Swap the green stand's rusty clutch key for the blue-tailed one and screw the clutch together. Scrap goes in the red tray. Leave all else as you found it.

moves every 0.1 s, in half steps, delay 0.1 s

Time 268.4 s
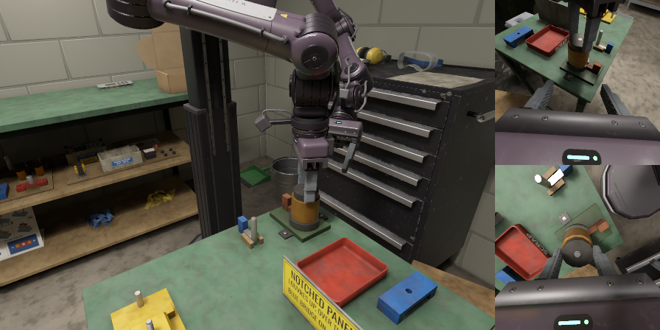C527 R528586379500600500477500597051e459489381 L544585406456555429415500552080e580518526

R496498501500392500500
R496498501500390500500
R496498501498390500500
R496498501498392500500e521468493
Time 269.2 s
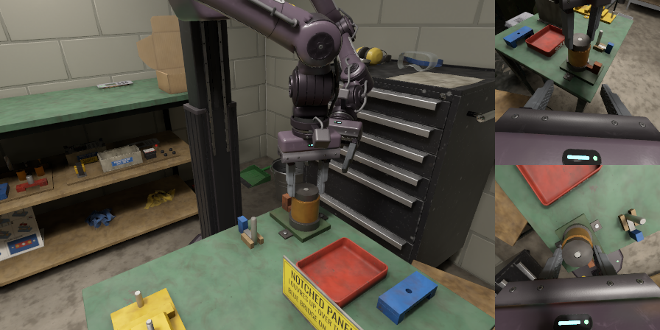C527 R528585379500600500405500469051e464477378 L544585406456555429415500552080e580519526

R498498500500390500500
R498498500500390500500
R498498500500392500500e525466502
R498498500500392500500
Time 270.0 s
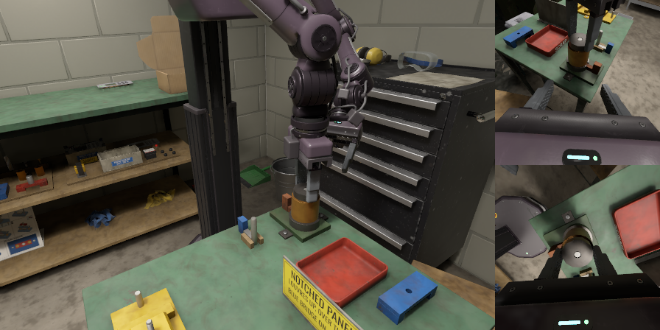C527 R528585379500600500539500408051e471466379 L544585406456555429415500552080e580519526

R498498502500392500500e507498503
R498498502500390500500
R498498502500390500500
R498498502500394500500
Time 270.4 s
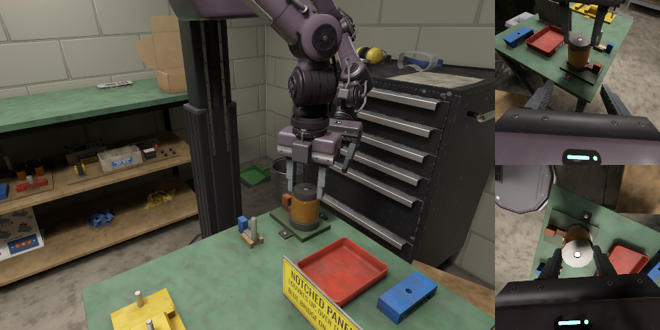C527 R528585379500600500594500466051e474463380 L544585406456555429415500552080e580519526

R498500502500400498512e541458518
R496498503500436500500
R496498503500476500500e518486509
hold
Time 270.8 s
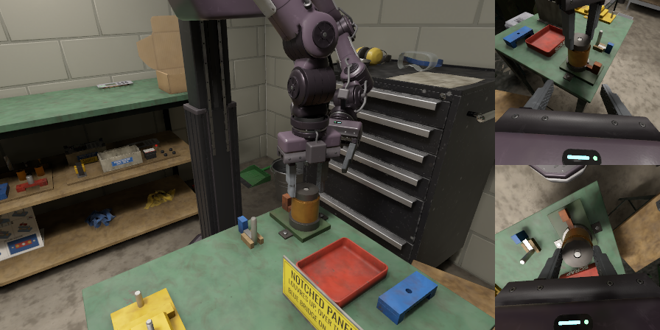C527 R528585379500600500597500524051e480456382 L544585406456555429415500552080e580518526

hold
hold
hold
hold
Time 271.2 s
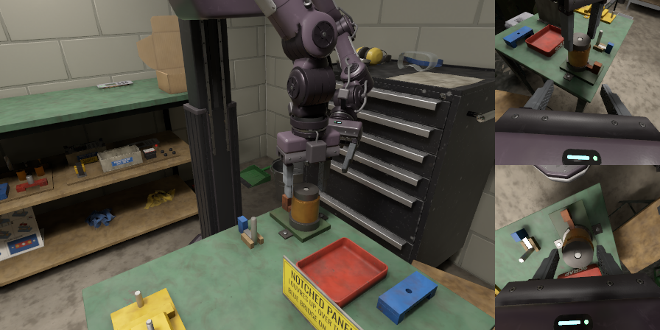C527 R528585379500600500597500524063e480456382 L544585406456555429415500552080e580518526

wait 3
R496498501
hold
hold
R498500500
R498500500500504500500
R498498500500540500500
R498498500500580500500
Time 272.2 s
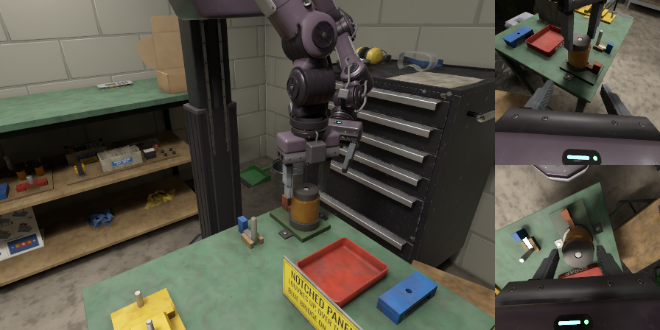C527 R527585379500600500598500519063e479457382 L544585406456555429415500552080e580518526

R498500502500598500500e469544484
R498500502500602500500
R496498501500604500500
R498498500500604500500
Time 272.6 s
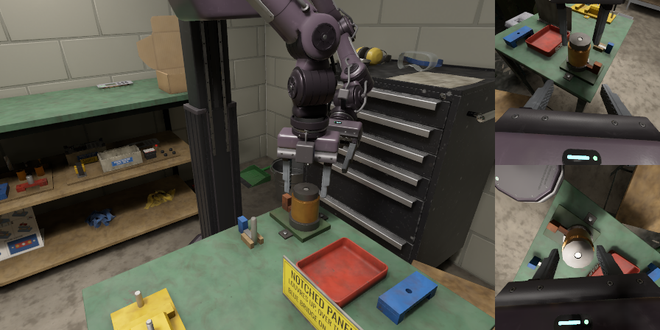C527 R528585379500600500585500448063e472465379 L544585406456555429415500552080e580519526

R498500500500602500500
R498498500498602500500
R498498502498602500500
R498500502500604500500
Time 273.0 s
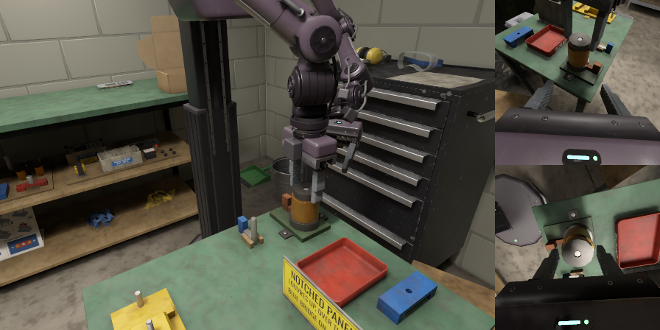C527 R527585379500600500524500403063e467472378 L544585406456555429415500552080e580519526

R498500502500604500500
R498498500500602500500
R498498500500602500500
R498498500498604500500
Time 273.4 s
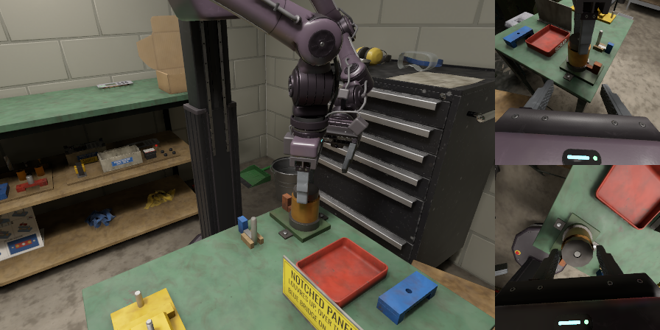C527 R528585379500600501448500415063e463479379 L544585406456555429415500552080e580519526

R498500502498604500500
R498500502500602500500e495518505
R496498503500602500500
R498498500500604500500
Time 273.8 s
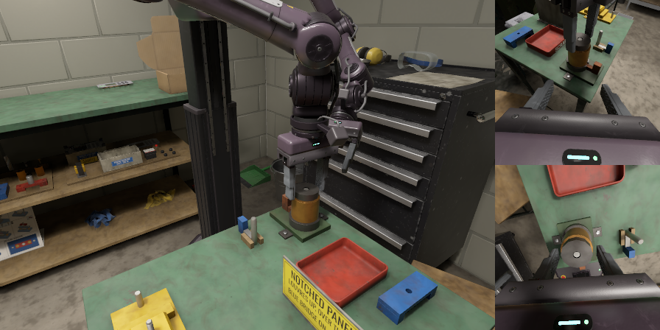C527 R527585379500600500403500476063e461483380 L544585406456555429415500552080e580519526

R498500502500604500500
R498498500498602500500
R498498502498602500500e497520509
R498500502500604500500
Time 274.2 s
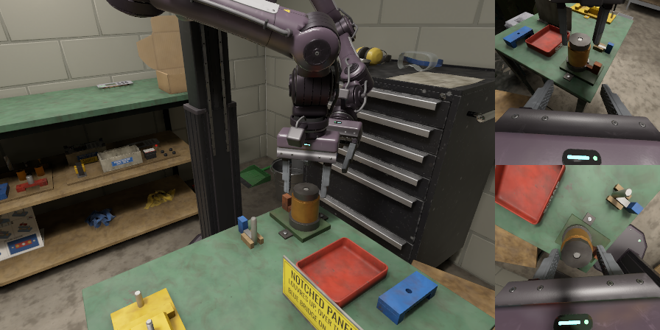C527 R527585379500600500415500552063e459489381 L544585406456555429415500552080e580519526

R498500502500604500500
R498498500500604500500
R498498500500602500500
R498498502500602500500
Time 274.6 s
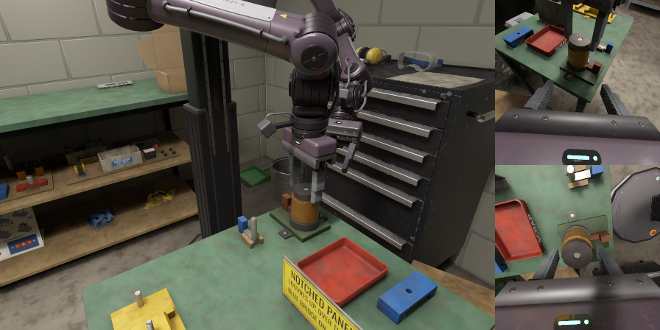C527 R527585379500600500477500597063e457494384 L544585406456555429415500552080e580519526

R498498502500602500500e499516508
R498498502500604500500e501506504
R498500502498604500500e504496499
R500498502498602500500
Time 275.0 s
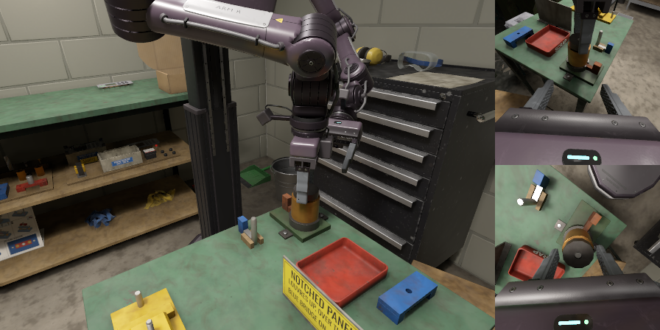C527 R527585379500600500552500585063e457496384 L544585406456555429415500552080e580519526

R500498502500604500500
R496500501500600500500e499514508
R496500501500564500500
hold
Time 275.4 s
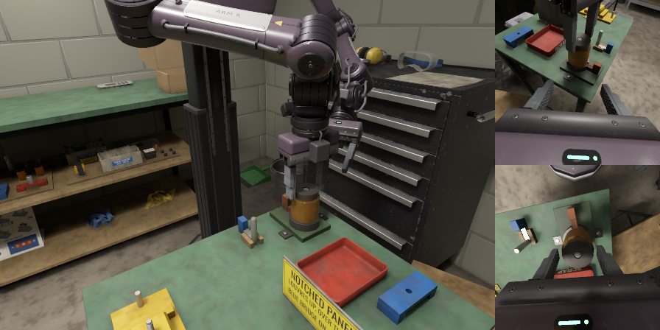C527 R527585379500600500596500528063e456498386 L544585406456555429415500552080e580519526

hold
R498498502500500498460
R498498502500500498460
R498498500500500500460
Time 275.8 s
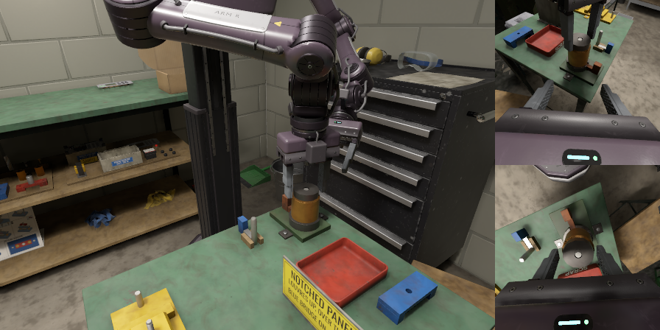C527 R527585379500600500597500524063e456499386 L544585406456555429415500552080e580519526

hold
hold
R498498502500500500460
R496498501500500500490
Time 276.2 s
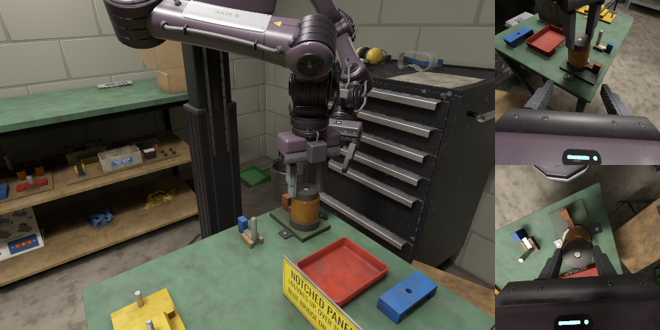C527 R528585379500600500597500524051e456499386 L544585406456555429415500552080e580519526

R496498501500500500490
R496498501500500500490
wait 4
R496498501500456500500
R496498501500412500500
R496498501500398500500
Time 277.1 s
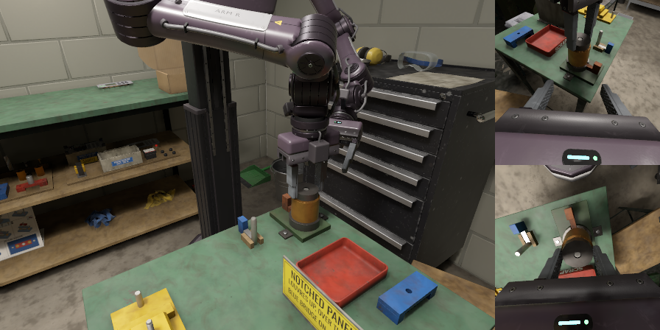C527 R528585379500600500584500554051e457497385 L544585406456555429415500552080e580519526

R496498501500396500500
R496498501500396500500
R496498501500396500500e510474488
R496498501500396500500
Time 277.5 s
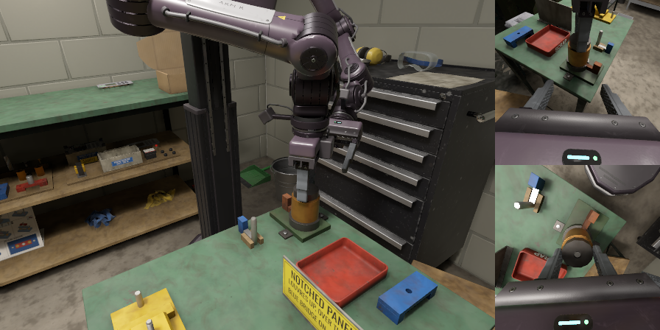C527 R528585379500600500522500597051e458493383 L544585406456555429415500552080e580519526

R496498501500394500500
R496498501500396500500
R496498501500396500500
R496498501500396500500e513472492
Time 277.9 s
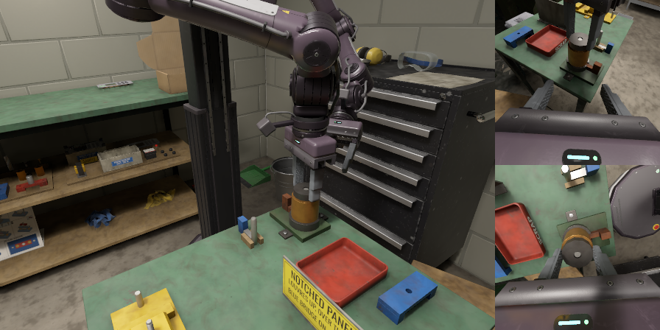C527 R528585379500600500447500585051e459488381 L544585406456555429415500552080e580519526

R496498501500394500500
R496498501500394500500
R496498501500396500500
R496498501500396500500
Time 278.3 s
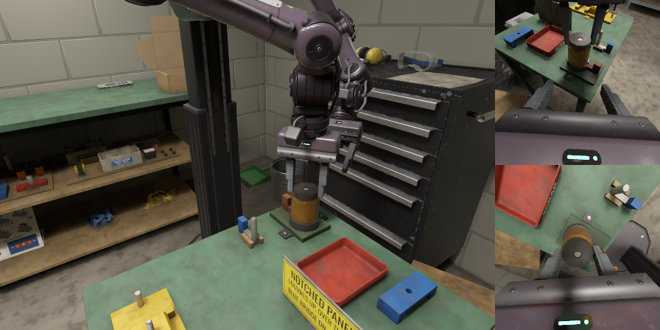C527 R528585379500600500403500522051e462482379 L544585406456555429415500552080e580519526

R496498501500396500500e517468495
R496498501500396500500
R496498501500394498500
R496498501500394498500
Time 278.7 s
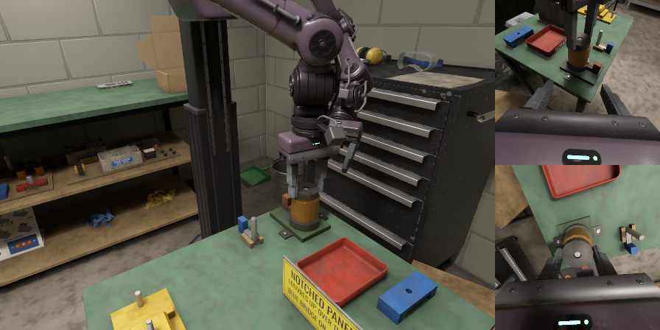C527 R528585379500600500415500447051e465476378 L544585406456555429415500552080e580519526

R496498501500396500500
R496498501500396500500
R496498501500396500500e523468503
R496498501500396500500
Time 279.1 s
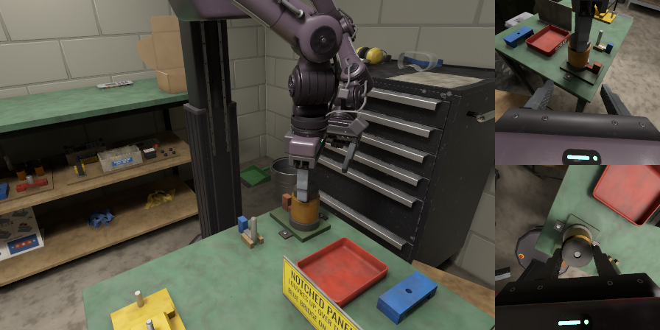C527 R528585379500600500478500402051e469470378 L544585406456555429415500552080e580519526

R494498501500396500500
R494498501500396500500e509488503
R494498501500396500500e504502501
R494498501500398500500e504504501
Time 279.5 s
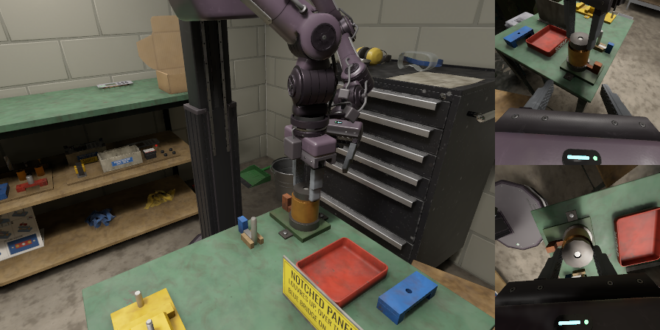C527 R528585379500600500554500416051e471466379 L544585406456555429415500552080e580519526

R496498501500396500500
R496498501500396500500
R496498501500398500500
R496498501500406500500
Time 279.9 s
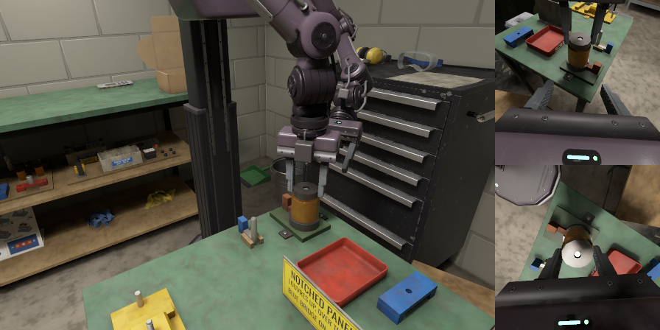C527 R528585379500600500598500478051e474462380 L544585406456555429415500552080e580518526

R496498501498414500500
R496498501498436500512e535468517
R496498501500468500500
hold
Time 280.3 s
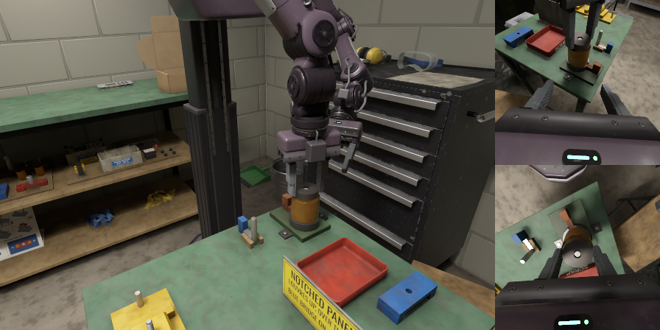C527 R528585379500600500597500524051e480456382 L544585406456555429415500552080e580519526

hold
hold
hold
hold
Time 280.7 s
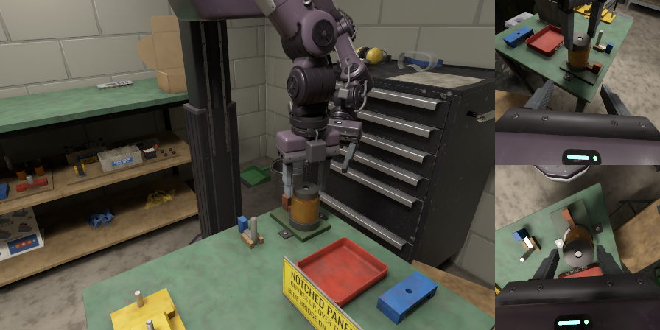C527 R527585379500600500597500524063e480456382 L544585406456555429415500552080e580519526

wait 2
R496500501500544500500
R496500501500588500500
R498498500500602500500e469542484
R498498500500602500500
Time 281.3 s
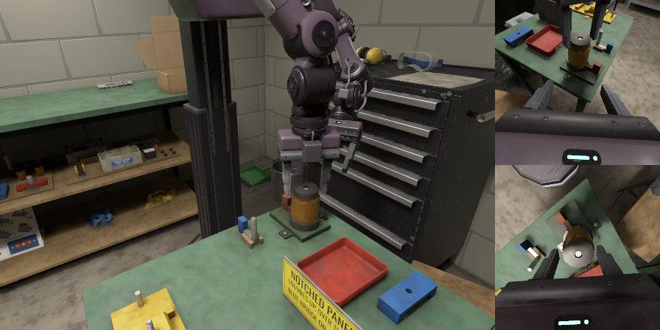C527 R527585379500600500598500482063e475461380 L544585406456555429415500552080e580519526

R496500503500602500500
R498500502498604500500
R498498502498604500500
R498498500500602500500
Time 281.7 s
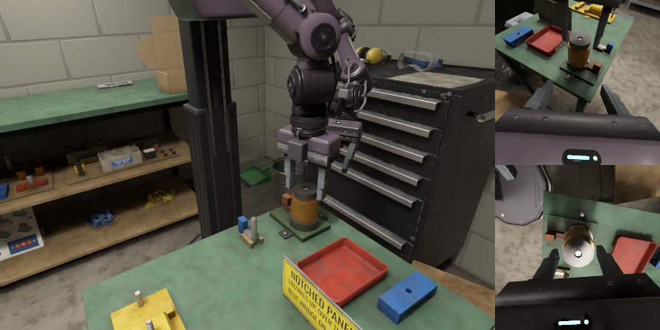C527 R527585379500600500557500418063e469468378 L544585406456555429415500552080e580519526

R498498500500602500500
R498500500500604500500
R498500502500604500500
R498498502500602500500
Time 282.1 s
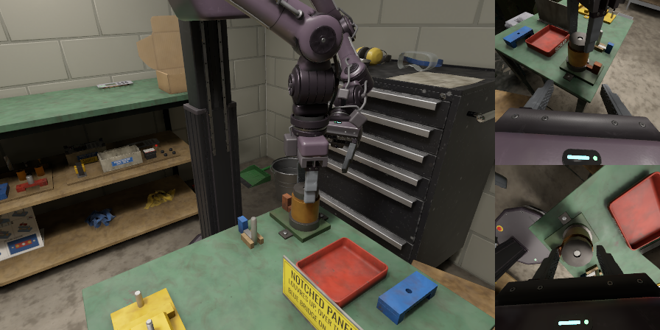C527 R527585379500600500482500402063e465475378 L544585406456555429415500552080e580519526

R498498502498602500500
R496500501498604500500
R498500502500604500500
R498498502500602500500e495518505
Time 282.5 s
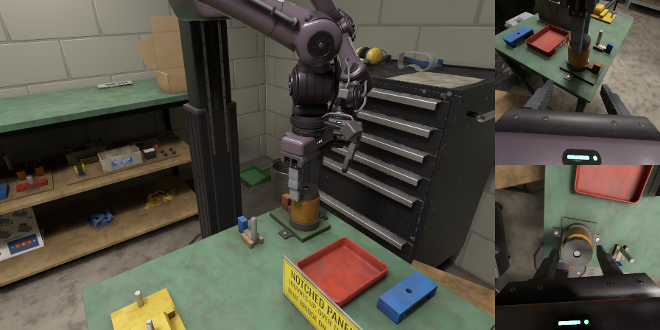C527 R527585379500600500418500443063e462482379 L544585406456555429415500552080e580519526

R498498500500602500500
R500498500500602500500
R498500502500604500500
R498498502498604500500e495520507
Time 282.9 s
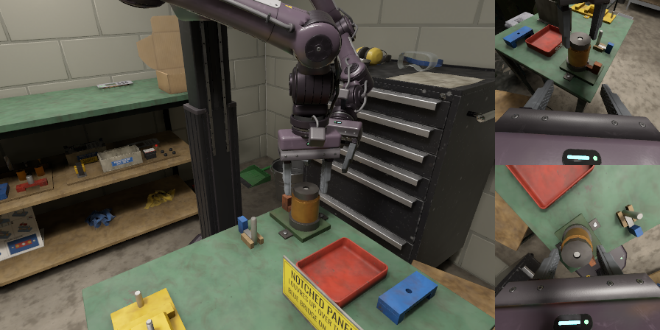C527 R528585379500600501401500517063e460486380 L544585406456555429415500552080e580519526

R496498501498604500500
R498498502500604500500
R498500502500602500500
R498500502500602500500
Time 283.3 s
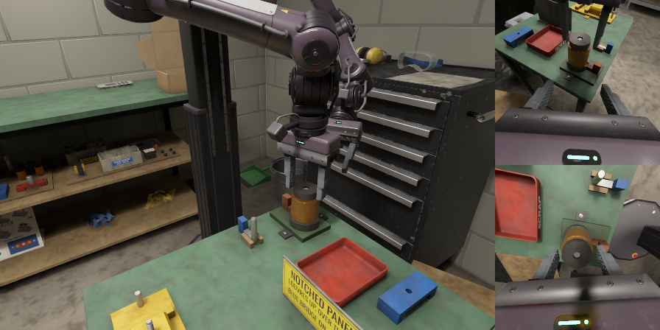C527 R527585379500600500443500582063e458491382 L544585406456555429415500552080e580519526

R498498502500602500500
R498498500500604500500
R498498500500604500500e501512508
R498500502500604500500e505502503
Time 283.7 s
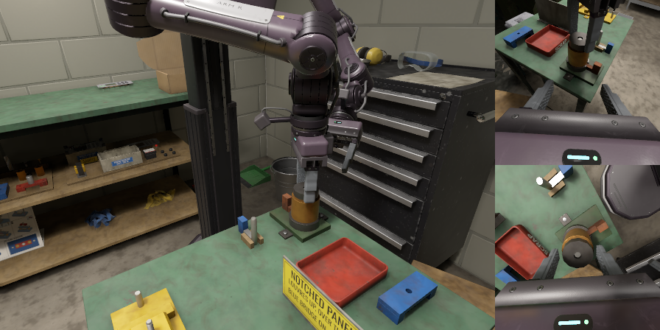C527 R527585379500600500518500598063e457496384 L544585406456555429415500552080e580519526

R500500502500602500500e506496499
R498500502500602500500
R498496500500604500500
R496498503500596500500
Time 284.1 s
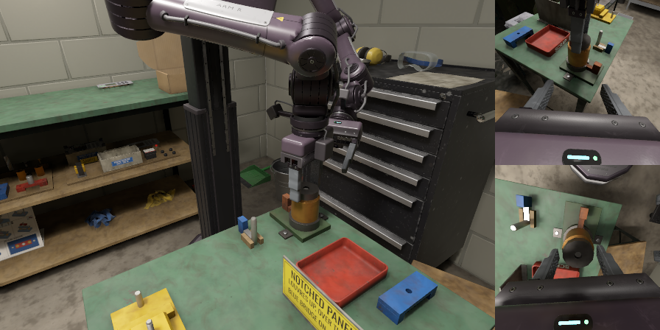C527 R527585379500600500582500558063e456497385 L544585406456555429415500552080e580519526

R498498502498560500500
hold
R498500500500504500500
R498500500500500500460
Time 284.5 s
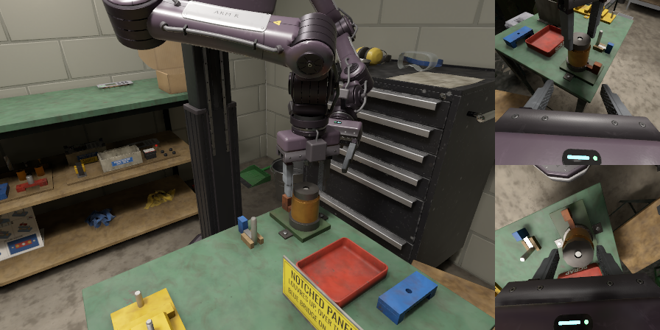C527 R527585379500600500597500524063e456499386 L544585406456555429415500552080e580519526

R498498502500498500460
R498498502500500500460
hold
R496498501500500500460
